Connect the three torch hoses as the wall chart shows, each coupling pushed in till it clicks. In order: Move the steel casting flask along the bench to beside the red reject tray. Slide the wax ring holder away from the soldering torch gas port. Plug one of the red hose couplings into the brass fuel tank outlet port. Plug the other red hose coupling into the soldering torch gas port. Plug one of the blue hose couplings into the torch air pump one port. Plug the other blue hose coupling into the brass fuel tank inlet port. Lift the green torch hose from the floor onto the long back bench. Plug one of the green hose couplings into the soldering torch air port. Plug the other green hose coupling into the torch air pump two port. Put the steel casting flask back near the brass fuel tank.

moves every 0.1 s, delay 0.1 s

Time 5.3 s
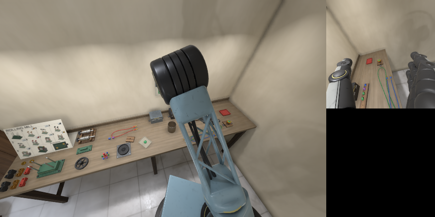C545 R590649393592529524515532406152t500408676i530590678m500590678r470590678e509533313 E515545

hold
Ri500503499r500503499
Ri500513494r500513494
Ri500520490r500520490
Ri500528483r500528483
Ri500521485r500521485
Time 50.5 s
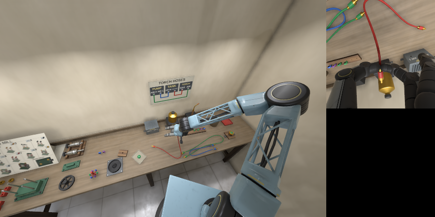C545 R534712383493595532401490507000t500487659i530606671m500509662r470605671e625572334 E515545

R512534522490486497500t500511493i500497502r500497502e469494517
R512531522491487498500i500497502m500482488e474500517
R513533524493488499500t500512493i500497502m500481488r500497501
R515537525495488500500i500497501r500497501
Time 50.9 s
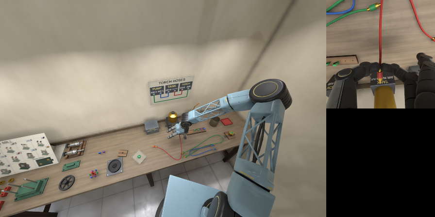C545 R540727393492598516401494487000t500487659i530603673m500509662r470602673e615573342 E515545

R515536524497491500500t500510494i500499500m500484490r500499501
R511531521499494500500t500507495i500501499m500488492r500502499e509534509
R506524519t500505497i500506497m500491495r500505497
R503517519501498500500i500509495m500492495r500509495
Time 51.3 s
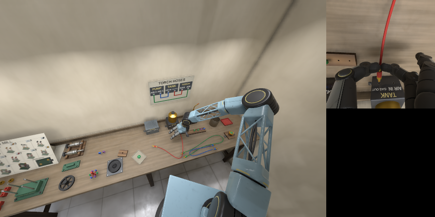C545 R545741402490599511403493476000t500487659i530601673m500509662r470601673e617588348 E515545

R500510517i500509494r500509494
R498505512t500506496i500506496m500491494r500506496
R498502506i500499500m500490494r500499500
Rt500507496i500494504m500489494r500494504
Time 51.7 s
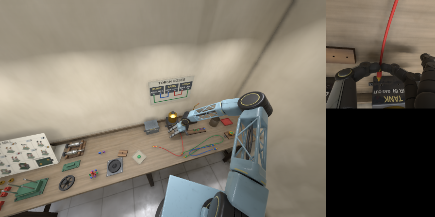C545 R545746409490599511404493475000t500487659i530611667m500509662r470610667e616595351 E515545

Ri500493504m500488493
R501499500i500493504r500493504
Ri500492504r500492504
Ri500493504r500492504
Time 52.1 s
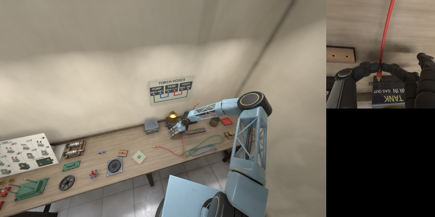C545 R545746409490599512404493475000t500487659i530603672m500509662r470603672e616595351 E515545

Ri500494503r500494503
Ri500496502r500496502
hold
hold
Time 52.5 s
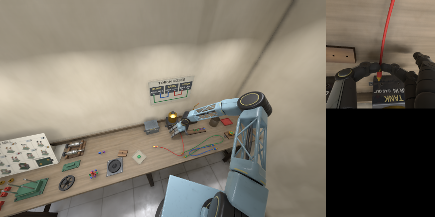C545 R545746409490599512404493475000t500487659i530596676m500509662r470596676e616595351 E515545

hold
hold
hold
hold
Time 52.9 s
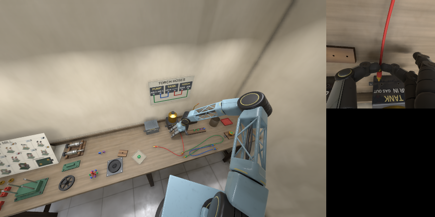C545 R545746409490599512404493475000t500487659i530595676m500509662r470595676e616595351 E515545

hold
hold
hold
hold
hold
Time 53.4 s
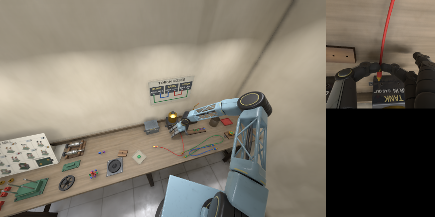C545 R545746409490599512404493475000t500487659i530595676m500509662r470595676e616595351 E515545

hold
hold
hold
R495501505
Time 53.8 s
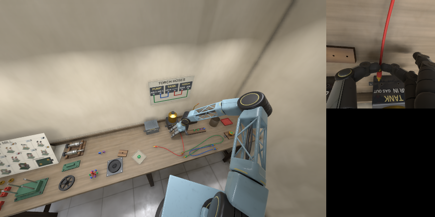C545 R545746409490599512404493475000t500487659i530595676m500509662r470595676e616595351 E515545

R490503509
R490503511
R494502510e497508504
R498500505
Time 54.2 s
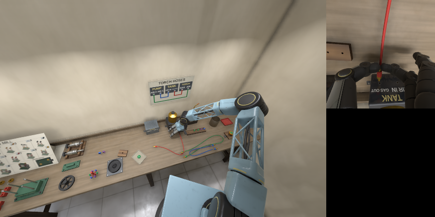C545 R542746412490599512404493475000t500487659i530595676m500509662r470595676e614597353 E515545

hold
hold
R500500500
hold
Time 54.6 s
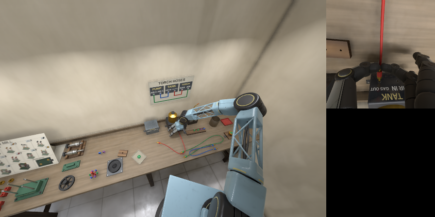C545 R541747413490599512404493475000t500487659i530595676m500509662r470595676e614599353 E515545

hold
R500500501
hold
hold
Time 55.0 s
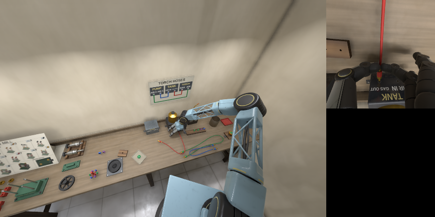C545 R541747414490599512404493475000t500487659i530595676m500509662r470595676e613599353 E515545

hold
hold
hold
R499500501
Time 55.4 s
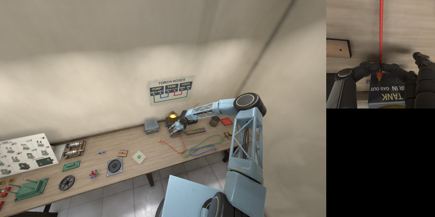C545 R541747414490599512404493475000t500487659i530595676m500509662r470595676e613599353 E515545

R499499502
R499499503
R499499503
R499500503
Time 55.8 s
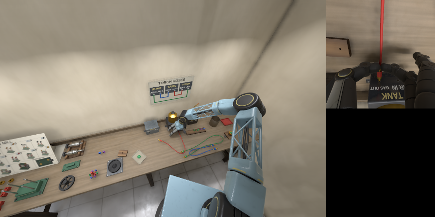C545 R541747415490599512403493475000t500487659i530595676m500509662r470595676e613599353 E515545

R499500504499500500500
R499499504497499499500
R499498504496498499500
R498498504495498499500t500506497i500502499m500491495r500502499
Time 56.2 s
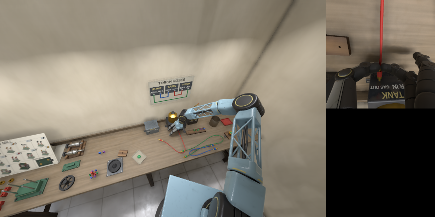C545 R541747416491599510404493474000t500487659i530595676m500509662r470595676e612601354 E515545

R499499504495498499500t500506496i500505497m500490494r500506497
R499500503i500508496m500489494r500508496
Ri500508496m500491495r500508496
Rt500505497i500509495m500492496r500509495
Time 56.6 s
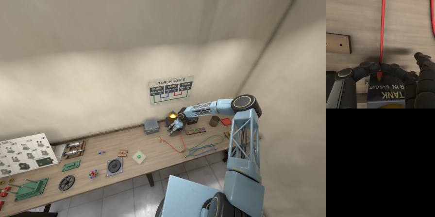C545 R540747416492600503404493472000t500486659i530600674m500509662r470600674e612604355 E515545

Ri500509495r500509495
Ri500508495r500508495
Ri500506496r500506496
R499499503i500504497r500504497
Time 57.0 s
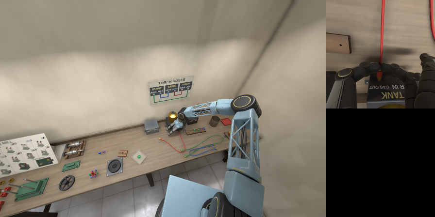C545 R540747417492600503404493472000t500486659i530610668m500509662r470611668e612604355 E515545

R498498504i500504497r500504497
R497498505
R497498507i500503498
R498498508m500492495r500502499
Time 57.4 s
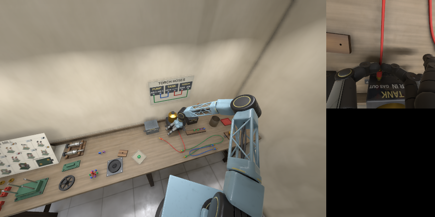C545 R540746417492600503404493472000t500486659i530615664m500509662r470615664e612604355 E515545

R497497508i500501500m500491495r500501500
R496497509t500506496i500499501m500490494r500499501
R496498510t500507496i500498502m500490494r500499500
R497498511i500499501m500489493r500501499
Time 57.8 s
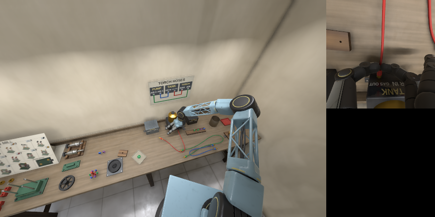C545 R539746419492600503404493472000t500486660i530617663m500509662r470617664e611604356 E515545

R497498511t500508495m500488493r500499501
R495497512t500509494i500502499m500487492r500497502
R496498512
R500500500500500500500t500510494i500501499m500485491r500497502
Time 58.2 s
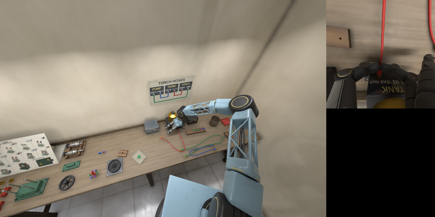C545 R539746421492600503404493472000t500486660i530617664m500509662r470617664e610605357 E515545

R499499500r500497502
Rt500511493i500500499m500484490r500497502
hold
Rt500512493i500502499m500483489r500497502
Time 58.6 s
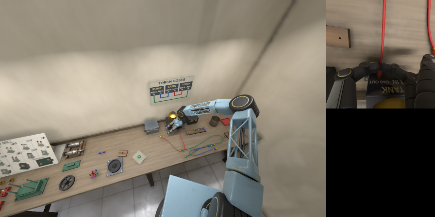C545 R539746420492600503404493471000t500486660i530615665m500509662r470613666e610605356 E515545

Rt500512492m500482488
hold
R500499499t500513491i500501499m500480487r500497502
R500499497i500498501r500496502
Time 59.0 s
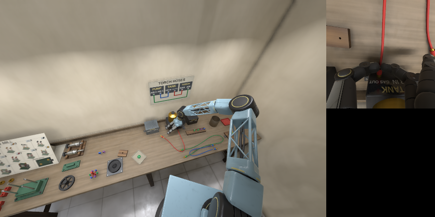C545 R539746420492600503404493471000t500486660i530616665m500509662r470612667e610605356 E515545

R500499496t500514491i500497502m500479486r500496503
Ri500496503m500479485r500497502
R501499497t500515490i500495503m500478485r500497502
hold
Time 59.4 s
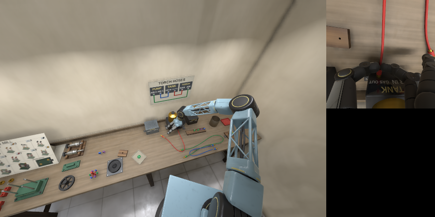C545 R539746420492600503404493471000t500486660i530613666m500509662r470608669e610604356 E515545

Rt500516489i500497502m500477483r500497502
Ri500495503m500476483
hold
Rt500517488m500475482r500497501
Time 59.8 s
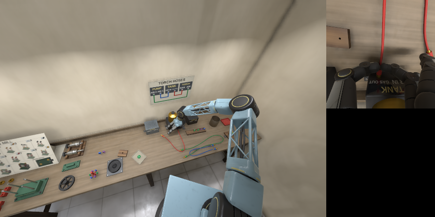C545 R539746420492600503404493471000t500486660i530608670m500509662r470606671e610604356 E515545

Rt500518488i500497501m500474481r500497502
R500499499500500500500
Rt500519487i500498501m500473480r500497501
hold
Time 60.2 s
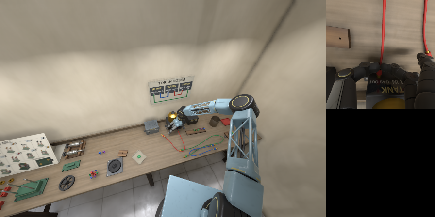C545 R539746420492600503405493471000t500486660i530603672m500509662r470604672e610604356 E515545

Rt500519486i500498501m500471478r500497501
R500500500
Rt500520486i500497501m500470477r500498501
R500499500
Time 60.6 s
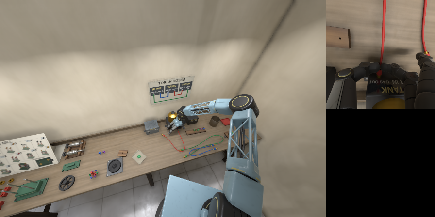C545 R539746420492600503405493471000t500486660i530601673m500509662r470601673e610604356 E515545

Rt500521485i500498501m500469476r500497502
hold
R500500500t500522484i500498501m500468474r500497502
hold
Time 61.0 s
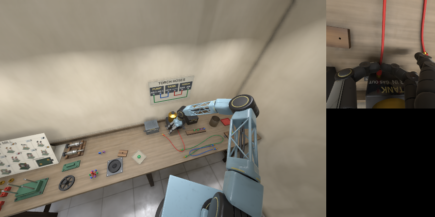C545 R539746420492600503405493471000t500486660i530599674m500509662r470600674e610604356 E515545

Rt500523483i500497502m500467473r500496502
hold
Rt500521484i500500501m500468474r500499501
Rt500512490i500511495m500481485r500506497
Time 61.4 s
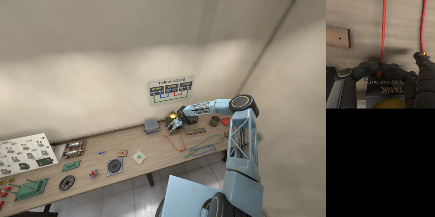C545 R539746420492600503405493471000t500486660i530596676m500509662r470597675e610604356 E515545

Rt500499496i500521487m500500495r500519488
Rt500492498i500522486m500510498r500516490
Rt500492499m500512499r500512492
Rt500493500i500511491m500511501r500510493
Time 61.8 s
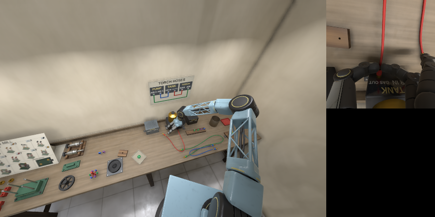C545 R539746420492600503405493471003t500484658i530614666m500511659r470611667e610604356 E515545

Rt500497500m500504500r500511492
Rr500512490
Rm500499500r500511489
Rr500505495
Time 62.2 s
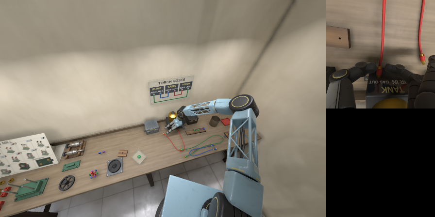C545 R539746420492600503405493471019t500478658i530624657m500520660r470624658e610604356 E515545

Rr500499501
hold
Rr500499501
Rr500499501
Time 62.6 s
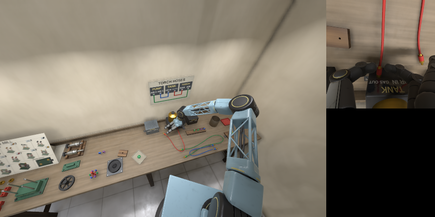C545 R539746420492600503404493471018t500478658i530625657m500520660r470626656e610604356 E515545

hold
hold
hold
hold
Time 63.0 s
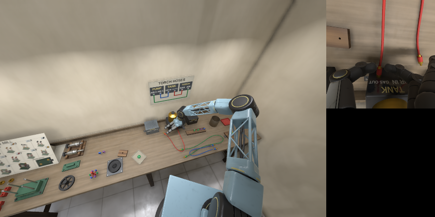C545 R539746420492600503404493471018t500478658i530625657m500520660r470625656e610604356 E515545

hold
hold
hold
hold
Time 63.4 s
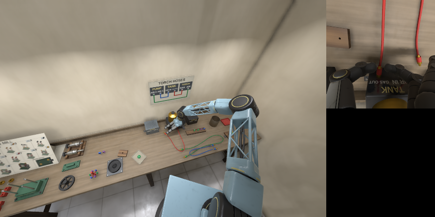C545 R539746420492600503404493471018t500478658i530625657m500520660r470625656e610604356 E515545

hold
hold
hold
hold
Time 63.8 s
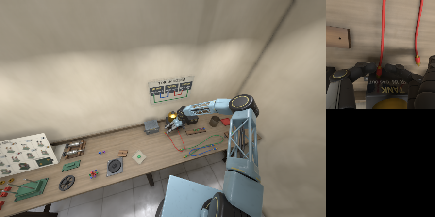C545 R539746420492600503404493471018t500478658i530625657m500520660r470625656e610604356 E515545

hold
hold
hold
hold
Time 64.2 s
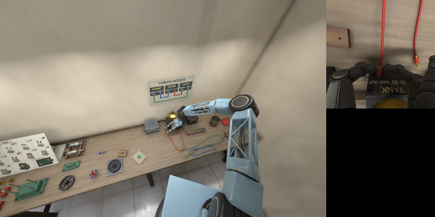C545 R539746420492600503404493471018t500478658i530625657m500520660r470625656e610604356 E515545

hold
hold
hold
hold
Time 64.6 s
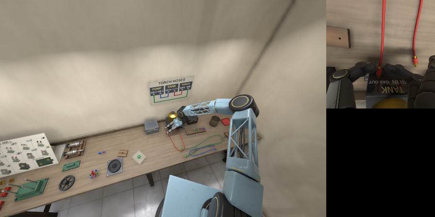C545 R539746420492600503404493471018t500478658i530625657m500520660r470625656e610604356 E515545

hold
hold
hold
hold
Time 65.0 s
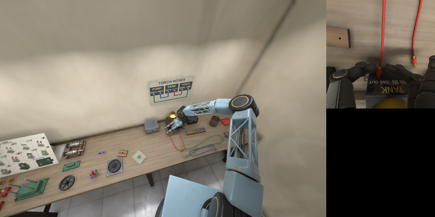C545 R539746420492600503404493471018t500478658i530625657m500520660r470625656e610604356 E515545

hold
hold
hold
hold
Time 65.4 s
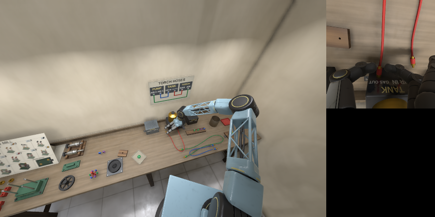C545 R539746420492600503404493471018t500478658i530625657m500520660r470625656e610604356 E515545

hold
hold
hold
hold
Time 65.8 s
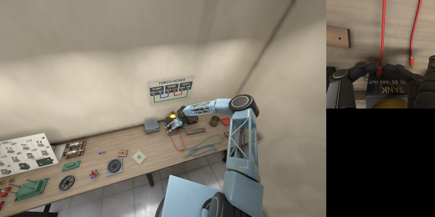C545 R539746420492600503404493471018t500478658i530625657m500520660r470625656e610604356 E515545

hold
hold
hold
hold
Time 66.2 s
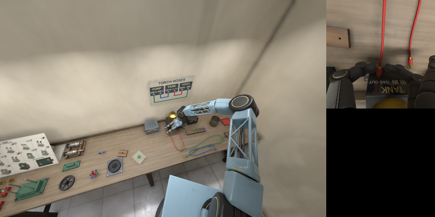C545 R539746420492600503404493471018t500478658i530625657m500520660r470625656e610604356 E515545

hold
hold
hold
hold
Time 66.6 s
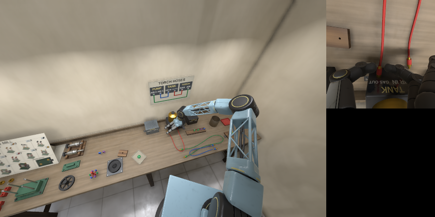C545 R539746420492600503404493471018t500478658i530625657m500520660r470625656e610604356 E515545

hold
hold
hold
hold
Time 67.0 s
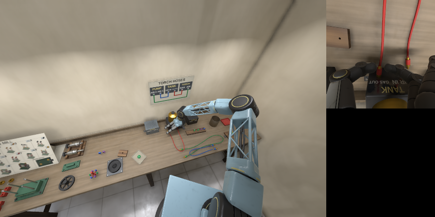C545 R539746420492600503404493471018t500478658i530625657m500520660r470625656e610604356 E515545

hold
hold
R500498499
R501490496
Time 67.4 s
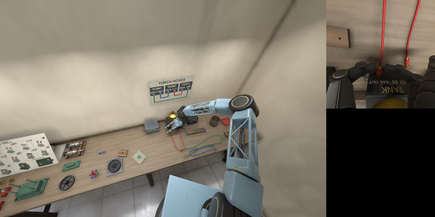C545 R539746420492600503404493471018t500478658i530625657m500520660r470625656e610604356 E515545

R501482491501501500500
R500478480503500500500
R496479468505499501500e507465486
R485481463509498503500e500462487
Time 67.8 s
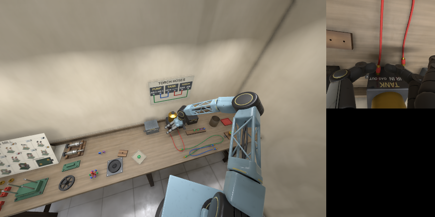C545 R539740416492600505404494472018t500478658i530625657m500520660r470625656e611596354 E515545

R475485465510498504500e489464492
R466495481508497504500e481482502
R464506499506497503500e482503510
R471514510504497503500e485516513
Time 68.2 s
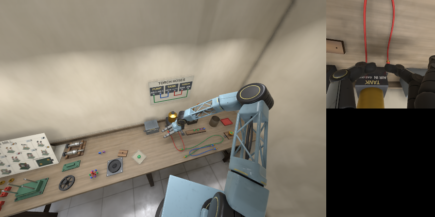C544 R530733404487598518406493468018t500478658i530625657m500519660r470625656e608583351 E515545

R481515513e489518512
R489512510501499501500
R493509507501500501500
R497505504
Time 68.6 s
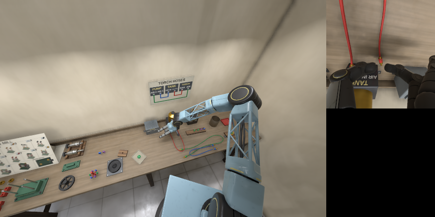C545 R520739408484596521407492465018t500478658i530625657m500519660r470625656e602589356 E515545

hold
hold
R500500500
R500501500
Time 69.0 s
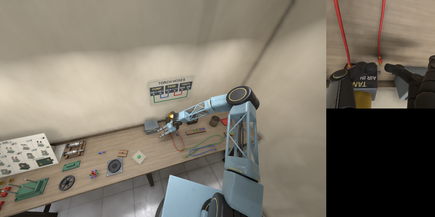C545 R519741409483596521407492465018t500478658i530625657m500519660r470625656e601591356 E515545

R500508501
R500517501
R500521501
R501521501
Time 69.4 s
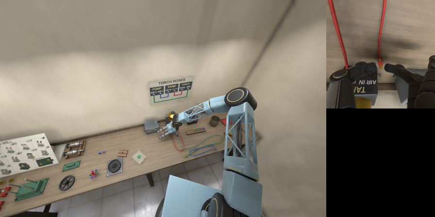C545 R519746409483596521407492465018t500478658i530625657m500519660r470625656e601594357 E515545

R501518500e501517504
R500515500
R500512500
R500508500
